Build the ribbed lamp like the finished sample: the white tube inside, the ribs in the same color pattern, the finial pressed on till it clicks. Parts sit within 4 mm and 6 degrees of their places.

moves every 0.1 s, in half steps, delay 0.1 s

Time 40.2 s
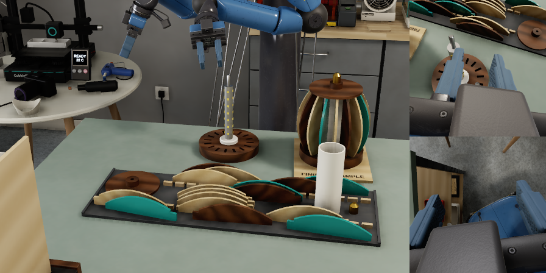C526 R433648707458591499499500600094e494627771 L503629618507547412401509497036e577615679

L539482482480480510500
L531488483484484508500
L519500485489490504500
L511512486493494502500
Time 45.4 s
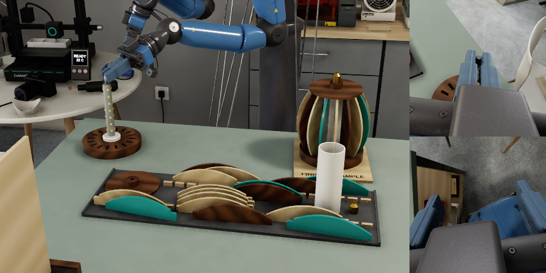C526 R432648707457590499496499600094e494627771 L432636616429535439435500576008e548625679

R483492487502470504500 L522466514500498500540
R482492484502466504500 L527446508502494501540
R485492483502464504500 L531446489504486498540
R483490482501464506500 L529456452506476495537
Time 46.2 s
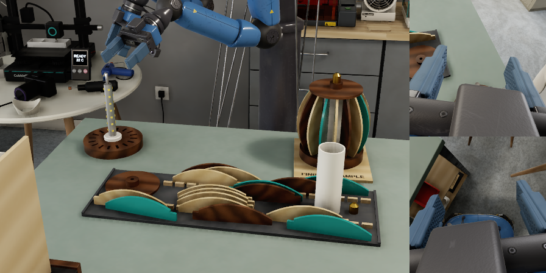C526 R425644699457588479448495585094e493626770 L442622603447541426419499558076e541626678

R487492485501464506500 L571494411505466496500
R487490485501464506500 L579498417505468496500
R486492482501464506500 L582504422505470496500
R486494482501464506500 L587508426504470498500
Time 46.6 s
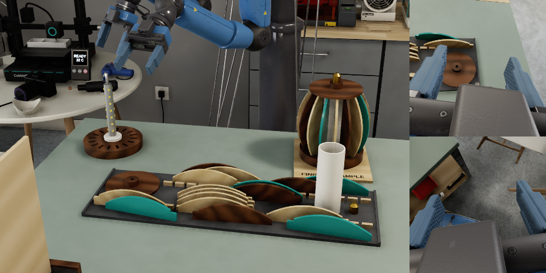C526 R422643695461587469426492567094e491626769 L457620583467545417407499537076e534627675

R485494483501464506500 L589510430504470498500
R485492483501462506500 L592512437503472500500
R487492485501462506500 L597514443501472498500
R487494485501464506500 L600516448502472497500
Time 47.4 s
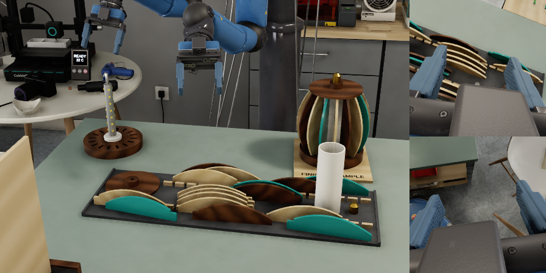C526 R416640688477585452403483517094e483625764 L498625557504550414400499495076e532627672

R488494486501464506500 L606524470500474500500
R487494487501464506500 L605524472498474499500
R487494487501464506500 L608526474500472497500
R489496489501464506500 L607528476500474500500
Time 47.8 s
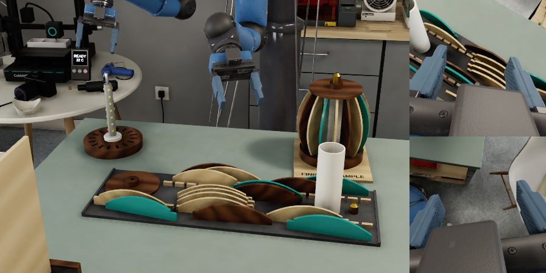C526 R413639685487584448403479489094e477623760 L522630550520550416403500476076e532627671

R489496489501464506500 L605530475500474500500
R489494489500464507500 L603532471500474500500
R489494489500464507500 L597532469500476500500
R489496489501464506500 L581532466500482500500
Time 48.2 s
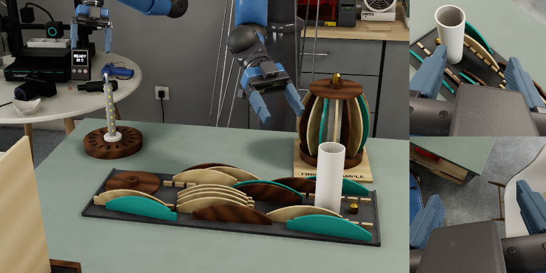C526 R410638682498584446411474463094e471621757 L545637544537550422409500458076e532626667

R487496490501464506500 L562530465500488500500
R489496491501466506500 L540526468
R490496493499470504500 L522520474501498498500
R492496497499478504500 L508510486
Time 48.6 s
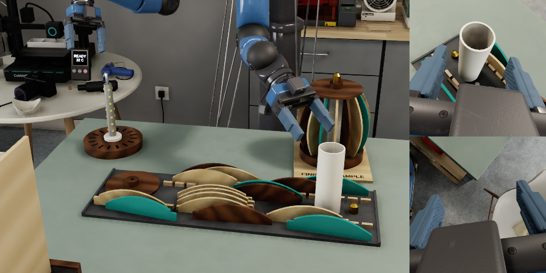C526 R408637680510584447426471440094e463617753 L559643536544551426414500449076e533626659

R496496499500486503500 L502502497
R498498499
R500500500500498500500
hold
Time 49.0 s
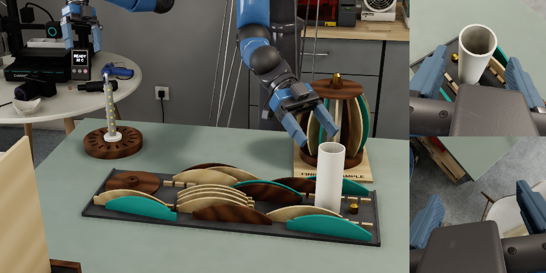C526 R406637679514585449434469431094e460615751 L560644535544551426414501449076e533625657

hold
L507510488
L517518475
L522520469497500500500
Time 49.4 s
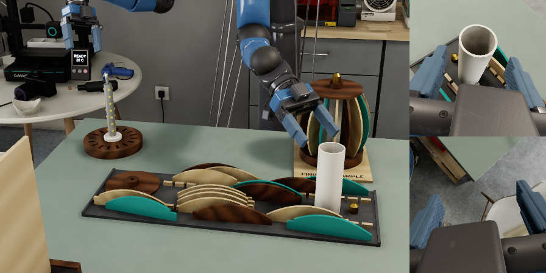C526 R406637679514585449434469431094e460615751 L561645534544551426414501449076e533625656

L520522467
L516518472
L513514480
L507506490
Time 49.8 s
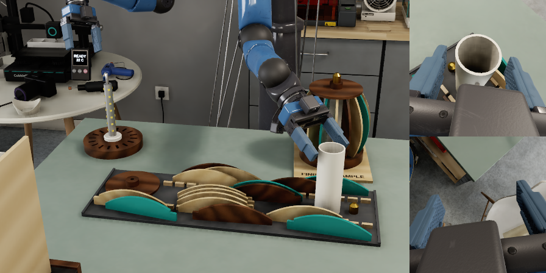C526 R406637679514585449434469431094e460615751 L565650527544550426414500449076e534624650

L501502498
hold
L500498500500500500496
hold
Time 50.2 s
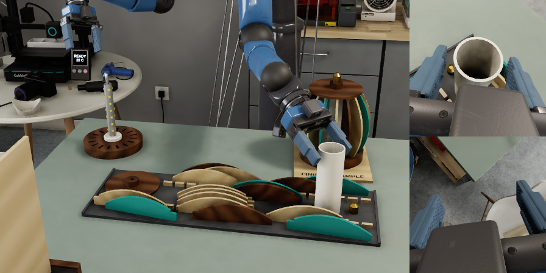C526 R406637679514585449434469431094e460615751 L566651525544550425414500449076e534623649

hold
hold
L500500500500500500496
hold
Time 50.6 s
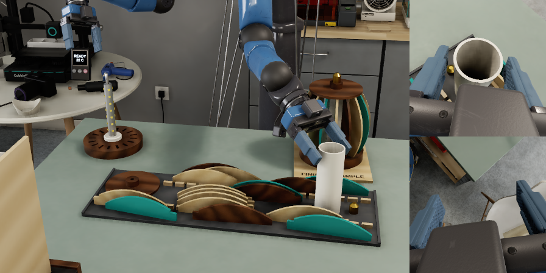C526 R406637679514585449434469431094e460615751 L566651525544550425414500449072e534623649

L500500500500500500496
hold
L502498501500500500496
hold
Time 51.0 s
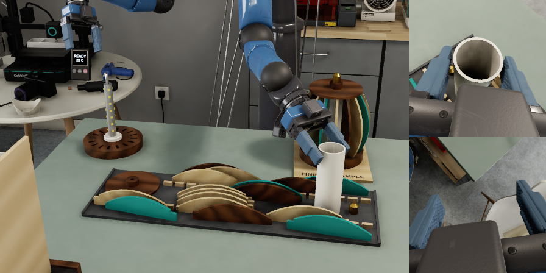C526 R406637679514585449434469431094e460615751 L566651525544550425414500449064e534623649

L499500502500500500496
hold
L500500500500500500496
hold
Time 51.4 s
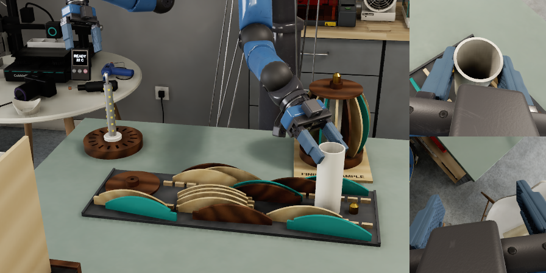C526 R406637679514585449434469431094e460615751 L566651525544550425414500449056e534623649

L500500500500500500496
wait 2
L500476500
L500452500
L492430504500502500500
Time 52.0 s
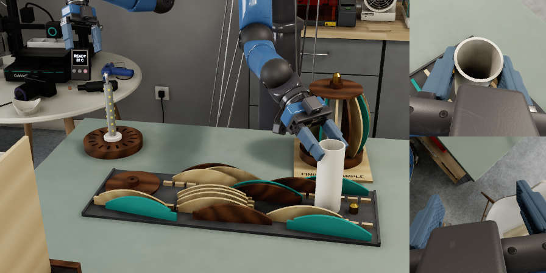C526 R406637679514585449434469431094e460615751 L566647525544550425414500449055e534623649

L481420511500504500500
L452432526500512500500
L426450541498520499500
L413462547498522499500
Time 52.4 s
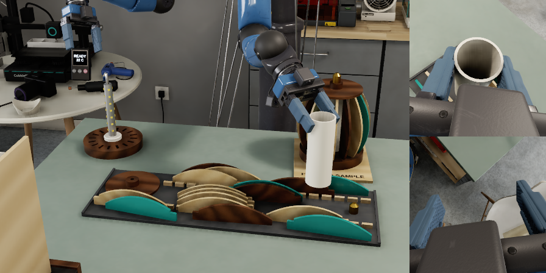C526 R407637679514585449434469431094e460615751 L558633529539550423411500455055e533624650

L409466549500522500500
L409470549500522500500
L411472550500522500500
L410472552500522500500
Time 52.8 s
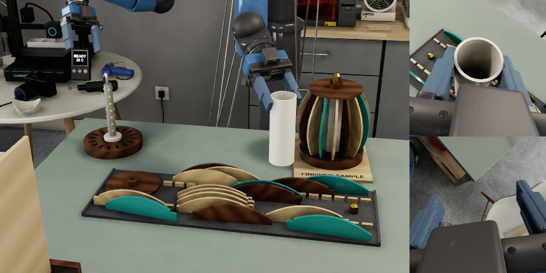C526 R406637679514585449434469431094e460615751 L538625540526550417405500470055e531626661

L410472552500522500500
L411474553500522500500
L410474555500522500500
L410472555500522500500
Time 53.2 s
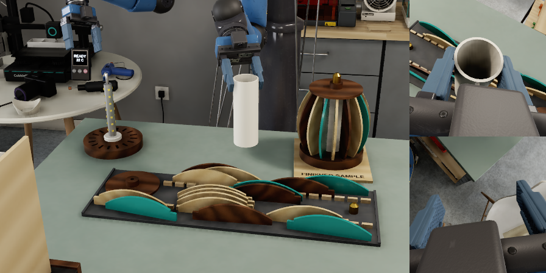C526 R406637679514585449434469431094e460615751 L519619552512550414401501486055e531627670

L410474555500522500500
L410474555500522500500
L412474556500522500500
L412472556499522502500
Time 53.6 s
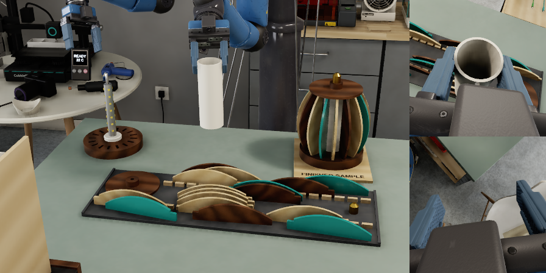C526 R406637679514585449434469431094e460615751 L499613564498550414400501502055e532627674

L411472557499522502500
L412472559500524500500
L411474560500524500500
L411474560500524500500
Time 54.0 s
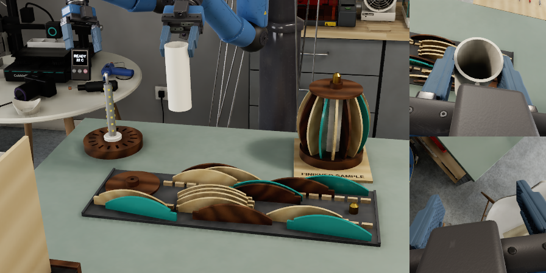C526 R406637679514585449434469431094e460615751 L480607577484550415402501520055e532627674

L413472561502524501500
L414472563502524501500
L414472563500524500500
L414472565499524502500
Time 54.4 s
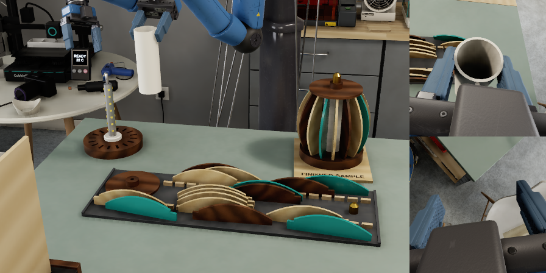C526 R406637679514585449434469431094e460615751 L461601591469551420407501537055e528627671

L416472567499524502500
L418472568500524500500
L420474568500524500500
L430480562502524501500
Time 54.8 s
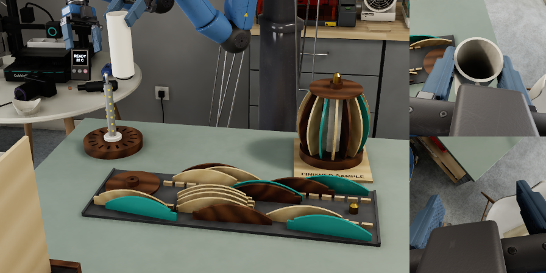C526 R406637679514585449434469431094e460615751 L443595606455550426415501553055e520626668

L444488550502520501500
L466502532499512502500
L485516513499506502500
L496514505
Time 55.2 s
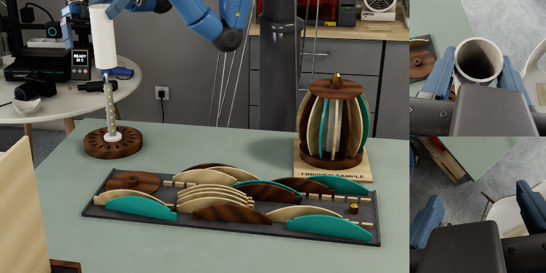C526 R406637679514585449434469431094e460615751 L432594615446550432422500562055e514625669

hold
hold
hold
L500520500
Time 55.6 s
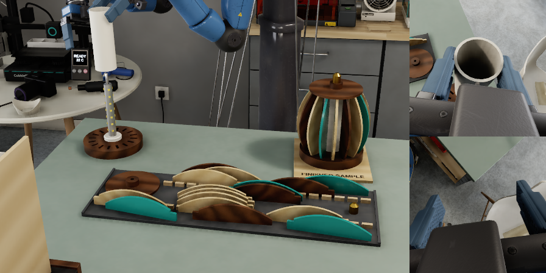C526 R406637679514585449434469431094e460615751 L432596615445550433422500563055e516625669

L500544500
L501566498
L503580500
L503588500
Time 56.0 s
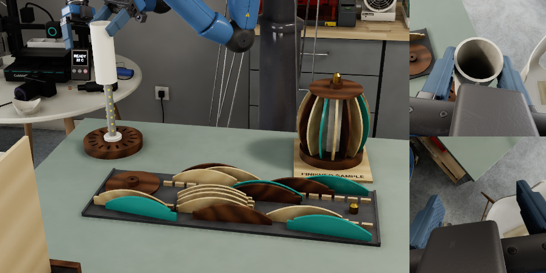C526 R406637679514585449434469431094e460615751 L432607615446550432422500563055e523626671

L502590501
L502590501
L500588503
L502578501
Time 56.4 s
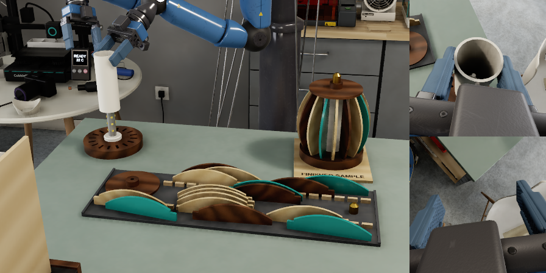C526 R406637679514585449434469431094e460615751 L432627615446550432422500563055e535627674

L502564501
L502548501
L502532501
L502516501
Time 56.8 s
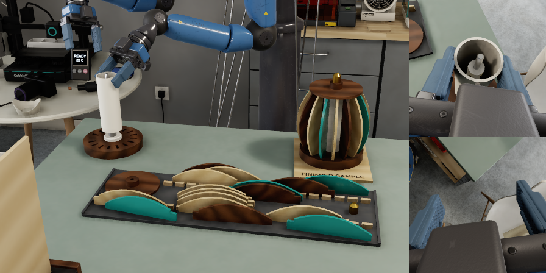C526 R406637679514585449434469431094e460615751 L432640615445550432422500563055e540626676

hold
hold
L500498500
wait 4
L503498500
hold
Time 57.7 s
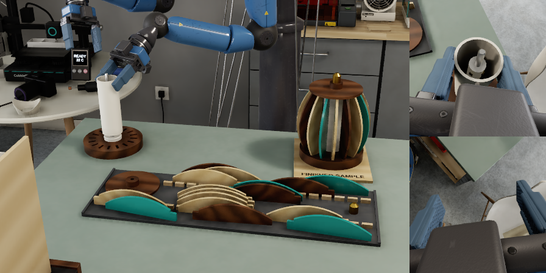C526 R406637679514585449434469431094e460615751 L432642615445550433422500563055e540626676

L500498500
hold
L499502502
L499508502
